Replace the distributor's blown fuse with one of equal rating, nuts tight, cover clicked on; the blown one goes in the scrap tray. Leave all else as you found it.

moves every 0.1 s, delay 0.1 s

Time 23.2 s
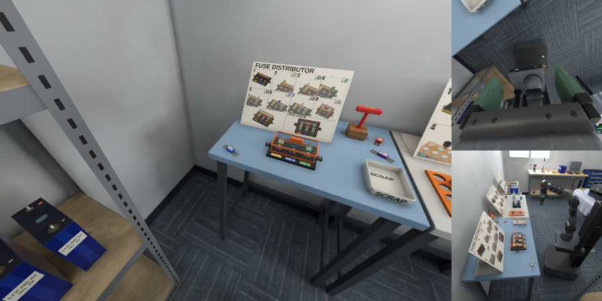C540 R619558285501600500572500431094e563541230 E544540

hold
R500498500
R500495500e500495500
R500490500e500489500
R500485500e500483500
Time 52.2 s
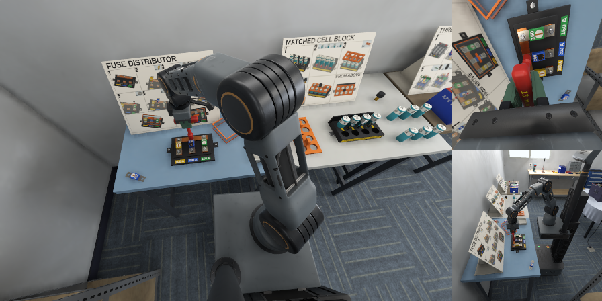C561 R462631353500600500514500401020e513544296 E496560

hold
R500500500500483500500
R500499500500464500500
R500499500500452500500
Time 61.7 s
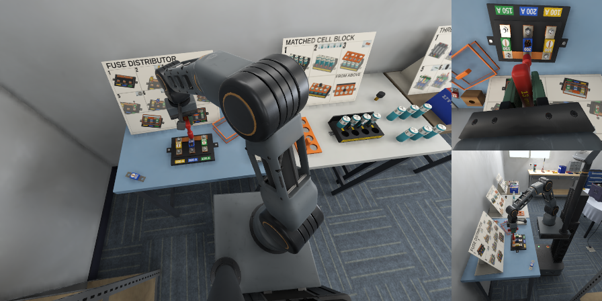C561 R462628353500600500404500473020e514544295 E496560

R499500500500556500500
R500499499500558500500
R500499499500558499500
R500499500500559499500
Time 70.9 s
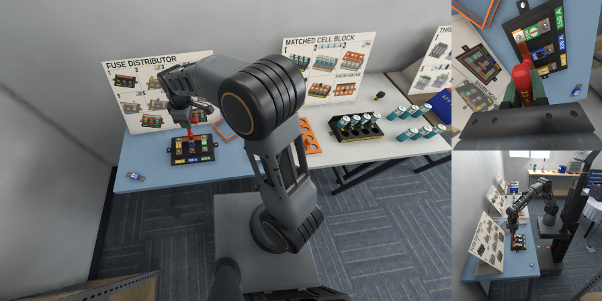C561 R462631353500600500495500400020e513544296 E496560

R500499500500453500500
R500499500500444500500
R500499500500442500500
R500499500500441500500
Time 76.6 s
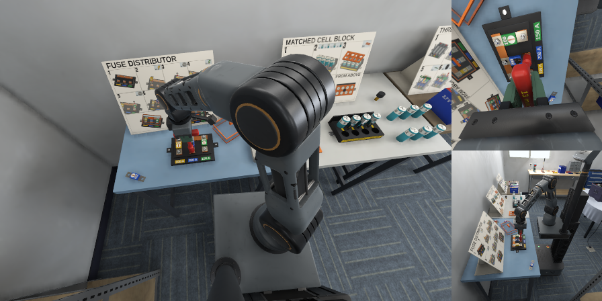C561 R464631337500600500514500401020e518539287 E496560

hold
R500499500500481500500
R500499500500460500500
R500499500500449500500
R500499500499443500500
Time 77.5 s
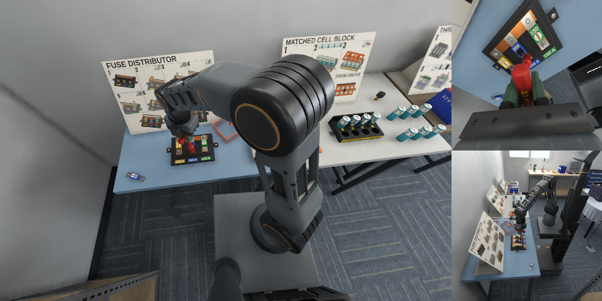C561 R464631337500600500597500474020e518539287 E496560

R500499499499442500500
R500499500499441500500
R501499500499441500500
R501499499499441501500
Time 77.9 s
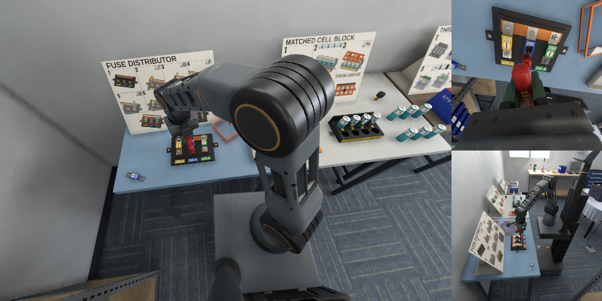C561 R464631337500600500581499559020e518539287 E496560

R501499499499441500500
R501499499500441500500
R501499499499441500500
R501500500499442500500
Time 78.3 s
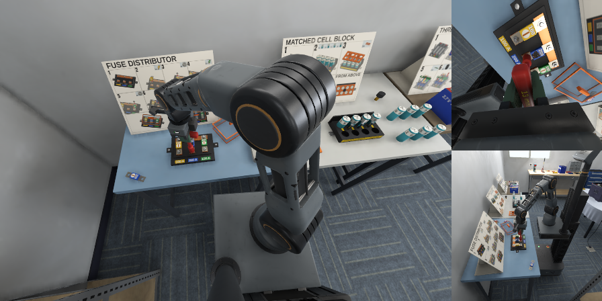C561 R464631337500600500505500600020e518539286 E496560

R501500500499441500500
R501500500500441500500
R501499500500441500500
R500499500500441500500
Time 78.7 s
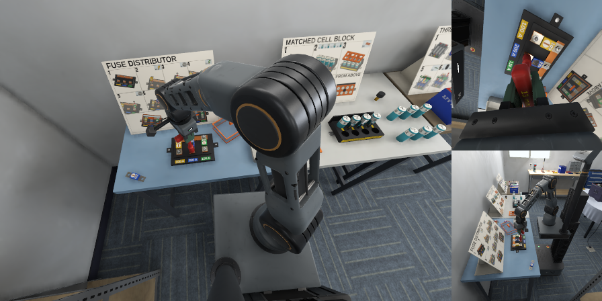C561 R464631337500600500425500567020e518539287 E496560

R500499500500441500500
R500499500500442500500
R500499500500447500500
R501499500500454500500
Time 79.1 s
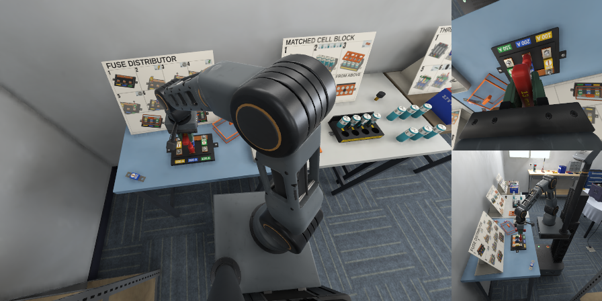C561 R464631337500600500401500484020e518539287 E496560

R501495500500475500500
R501491500500498500500
R500492500500521500500
R500497500500539500500
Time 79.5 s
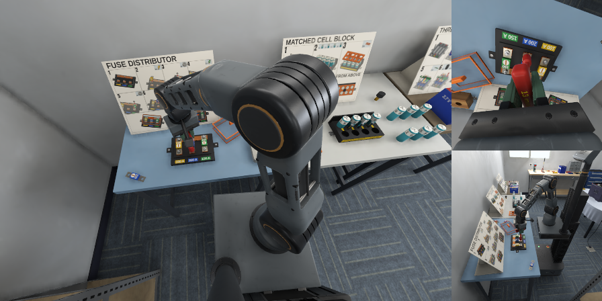C561 R464629337500600500415500448020e519539286 E496560

R500499500500550500500
R500499500500556499500
R500499500500558499500
R500500500501558500500
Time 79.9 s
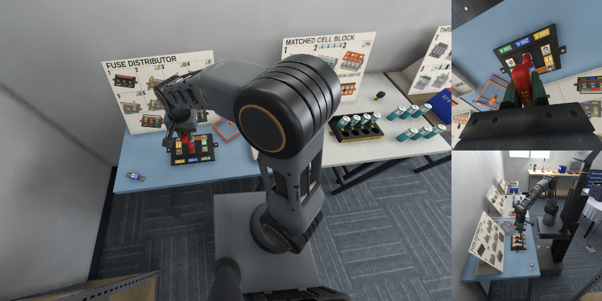C561 R464628337500600500404500526020e519539286 E496560

R500499499501558500500
R500499499500559500500
R499499500500559500500
R500500501500559499500
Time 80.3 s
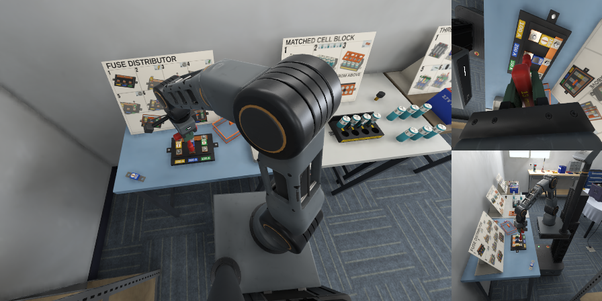C561 R464628337500600500449500586020e519538286 E496560

R500500500500558499500
R500499500500559500500
R500499500501559500500
R500499500501559500500
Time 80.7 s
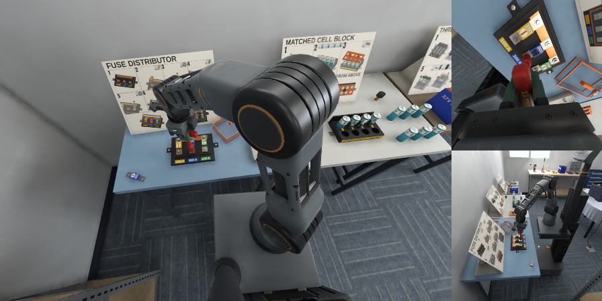C561 R464628337500600500536500593020e519539286 E496560

R499499500500559500500
R500499500500559500500
R500500501500559500500
R500499501500559500500
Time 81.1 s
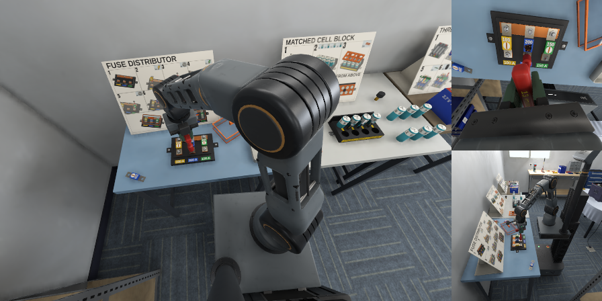C561 R464628337500600500595500531020e519539286 E496560

R500499500500558500500
R501499500500559499500
R501500500500559499500
R500500501501558500500
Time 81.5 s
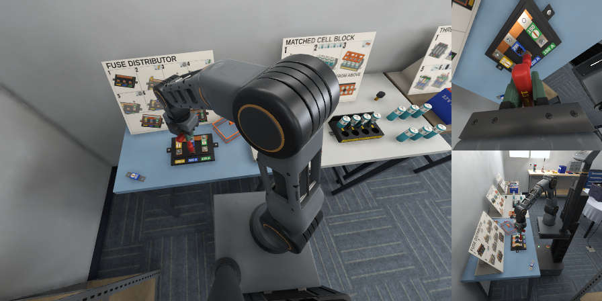C561 R464628337500600500583500445020e519539286 E496560

R500499500501553500500
R501499499500546500500
R501499500500531500500
R500499500500516500500
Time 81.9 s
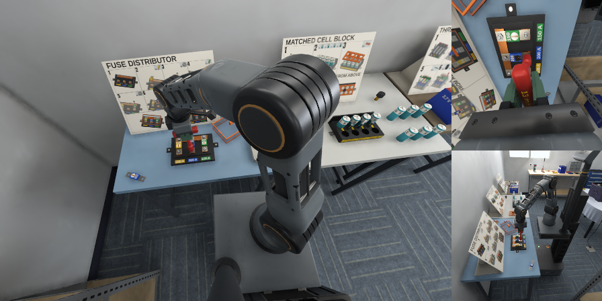C561 R464628337500600500519500402020e519539286 E496560

R500500500500506500500
R500502500
R500506500
R500508500
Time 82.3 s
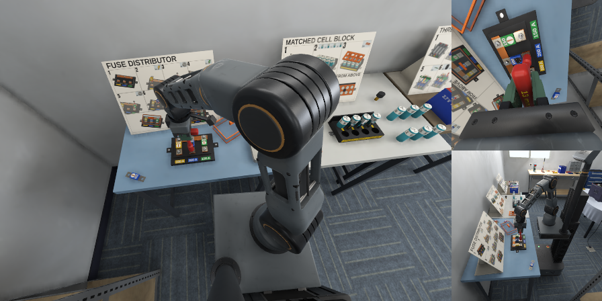C561 R464629337500600500504500400020e519539286 E496560

R500506500500500500500
hold
hold
R500499500500478500500
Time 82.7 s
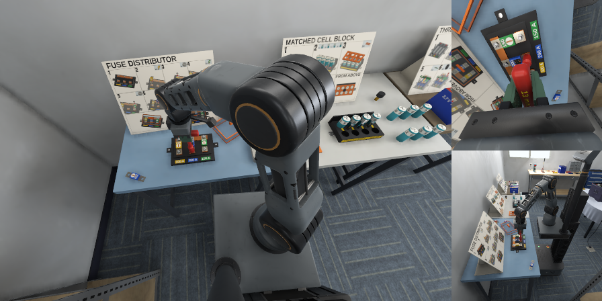C561 R464631337500600500504500400020e518539287 E496560

R500499500500455500500
R500499500500445500500
R500499500500442500500
R500499500500441500500
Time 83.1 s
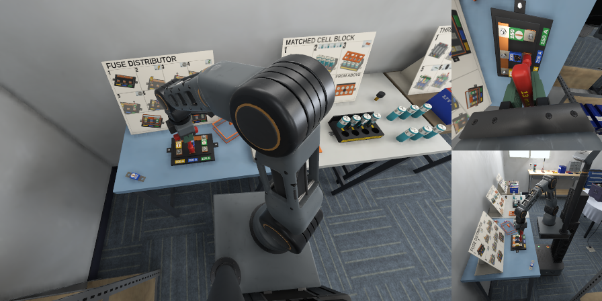C561 R464631337500600500555500417020e518539287 E496560

R500499500499441500500
R500499500499441500500
R500499500500442500500
R500499499500441500500
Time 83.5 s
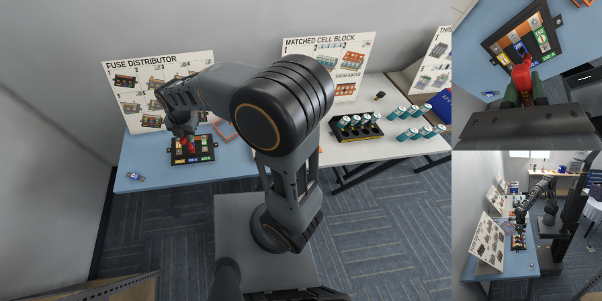C561 R464631337500600500600500502020e518539287 E496560

R500499499500441500500
R501499500499441500500
R501499500499441500500
R501499500499441500500
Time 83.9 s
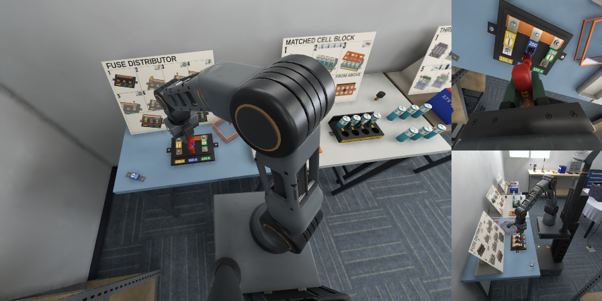C561 R464631337500600500570500572020e518539287 E496560

R501500499500442500500
R501500499500441500500
R501499500499441500500
R500499500499441500500
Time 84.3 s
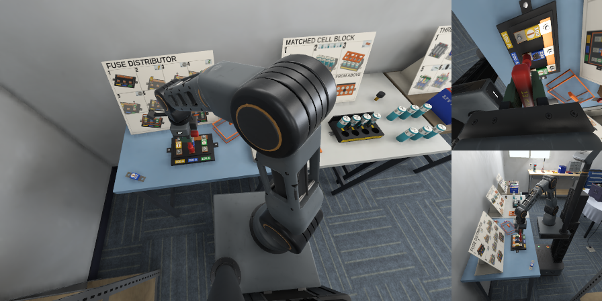C561 R464631337500600501488499599020e518539286 E496560

R501499500500441500500
R501499500500441500500
R501500500499442500500
R501500500500442500500
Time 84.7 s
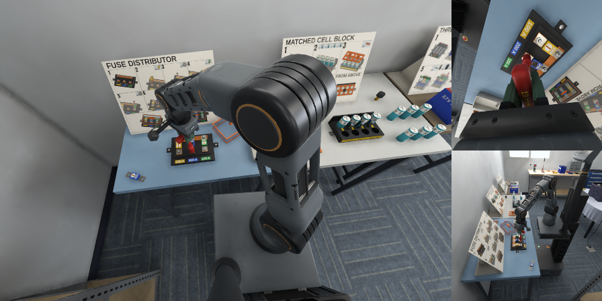C561 R464631337500600500415500552020e518539287 E496560

R500499500500442500500
R500499500500443500500
R500498500500450500500
R501494500500471500500
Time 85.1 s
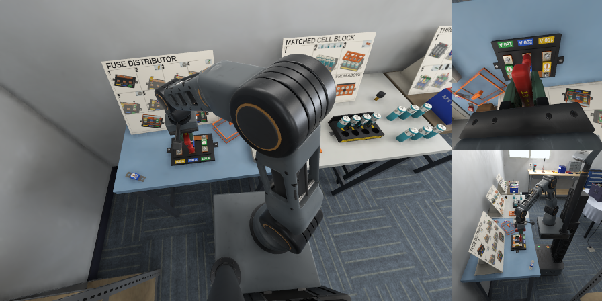C561 R464631337500600500405500468020e518539287 E496560

R501490500500496500500
R501492500500521500500
R500497500500539500500
R499499500500550500500
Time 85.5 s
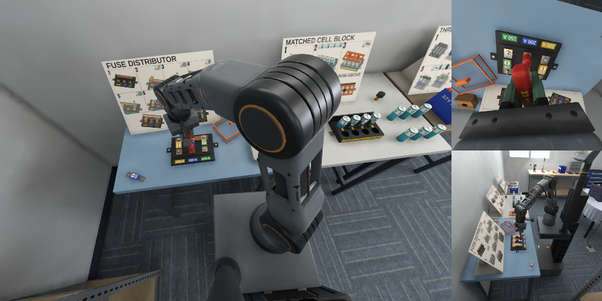C561 R464628337500600500410500457020e519538286 E496560

R500500500500555499500
R500499500500558499500
R500499500501559500500
R500499499501559500500
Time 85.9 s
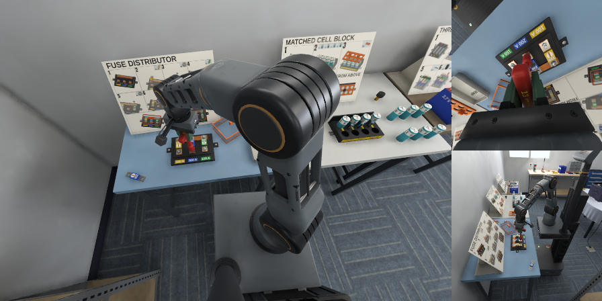C561 R464628337500600500407501536020e519539286 E496560

R500499499500558500500
R499500500500559500500
R500500500500559499500
R500499500500558499500
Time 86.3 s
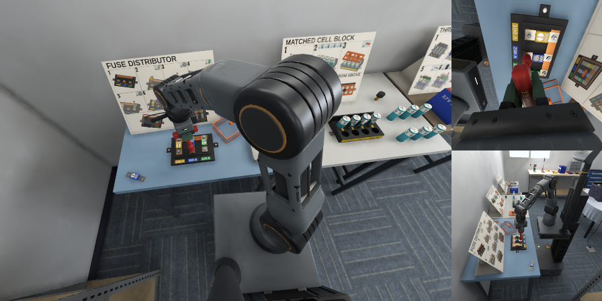C561 R464628337500600500481500598020e519539286 E496560

R500499500500559500500
R500499500500559500500
R500499501500559500500
R500499501501559499500
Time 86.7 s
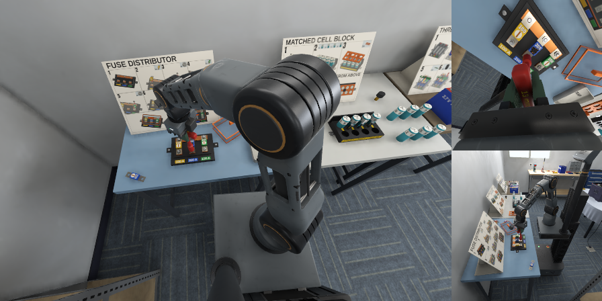C561 R464628337500600500555500584020e519539286 E496560

R500500500501559499500
R500500500500559500500
R500499500500558500500
R500499501500559500500
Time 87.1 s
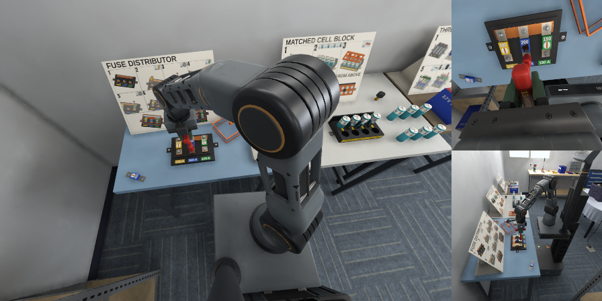C561 R464628337500600500600500498020e519539286 E496560

R500499500501560500500
R501499500501559500500
R501499500500557500500
R500500500500553500500
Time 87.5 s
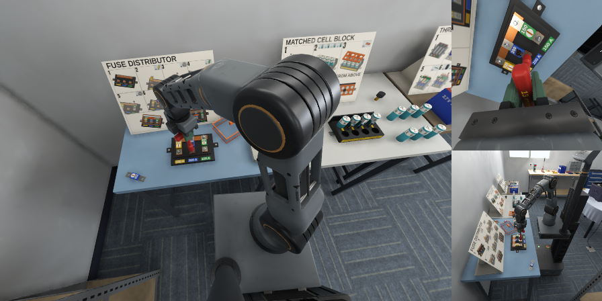C561 R464628337500600500569500428020e519538286 E496560

R500500500500546499500
R500499500500531499500
R500499500500516500500
R500500500500507500500
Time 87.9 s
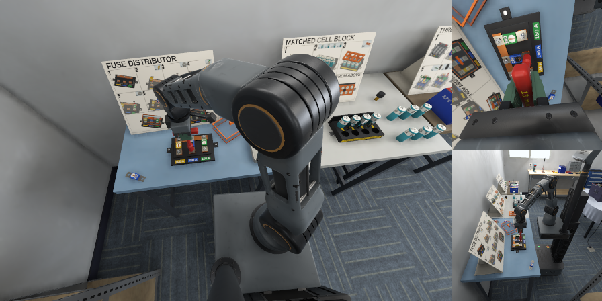C561 R464628337500600500510500401020e519539286 E496560

R500502500
R500506500
R501509500
R501506500
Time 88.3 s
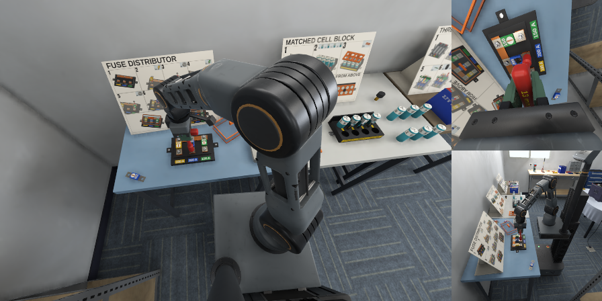C561 R464629337500600500504500400020e518539286 E496560

hold
hold
R500500500500477500500
R500499500500455500500
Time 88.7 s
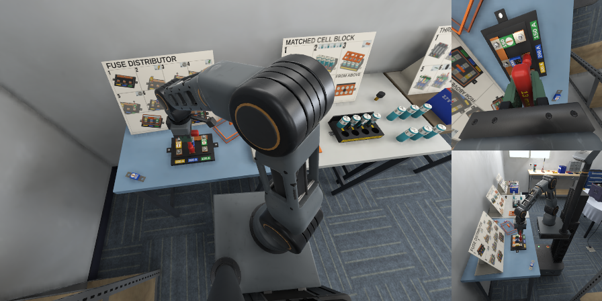C561 R464631337500600500509500400020e518539287 E496560

R500499500500445500500
R500499500500443500500
R500499500500441500500
R500499500499440500500
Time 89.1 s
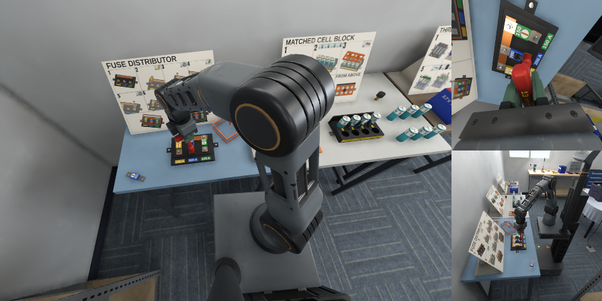C561 R464631337500600500572500431020e518539287 E496560

R500499500500441500500
R500499500500442500500
R500499500500441500500
R500499500499441500500
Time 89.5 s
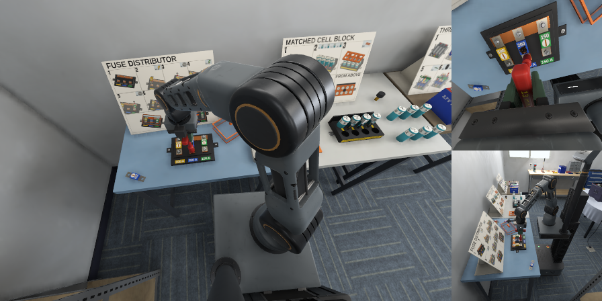C561 R464631337500600500599500513020e518539287 E496560

R501499500500441500500
R501499499500441501500
R501499500500441500500
R500500500499442500500
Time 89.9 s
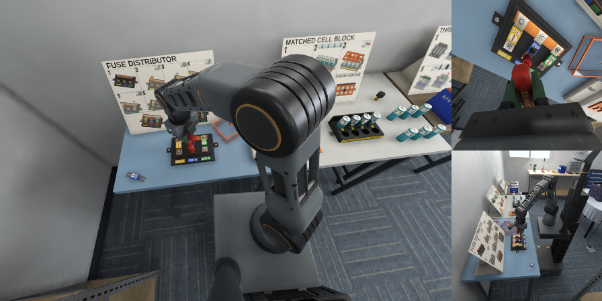C561 R464631337500600500552500586020e518539286 E496560

R500500500499442500500
R501500500500441500500
R501499499500441500500
R501499500500441500500
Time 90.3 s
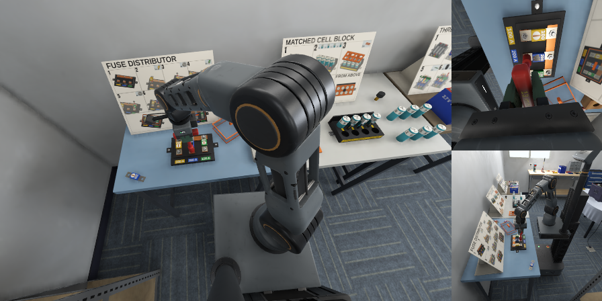C561 R464631337500600500466500594020e518539287 E496560

R501499500500441500500
R501499500500441500500
R500499500500442500500
R500499500499441500500
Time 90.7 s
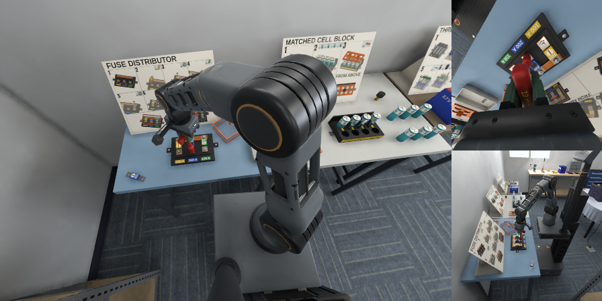C561 R464631337500600500406500533020e518539286 E496560

R500499500499443500500
R501499500500450500500
R501494500500471500500
R501489500500496500500
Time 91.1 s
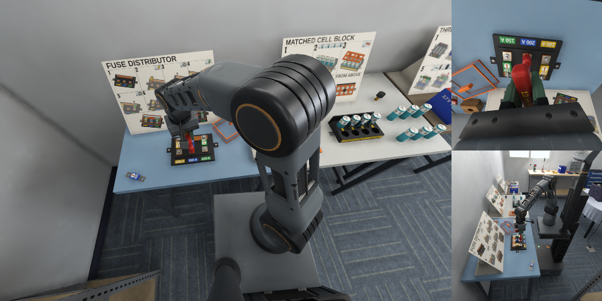C561 R464630337500600500415500447020e519539286 E496560

R500491500500521500500
R500496500500539500500
R500499500500550499500
R500499500500556499500
